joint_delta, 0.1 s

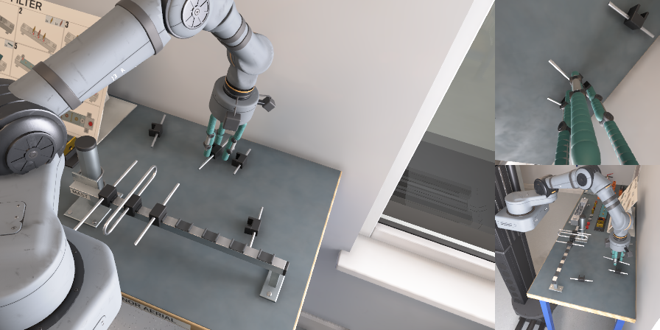R joints -35 58 61 76 2 54 141, 622 -22 889, 5 19 -98, 15 97 20, 37. Torso joints 838. Base. Camera -102 -303 1586, 70 19 -69, 37 -92 11

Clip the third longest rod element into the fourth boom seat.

R508539460563535521275463 B500500500
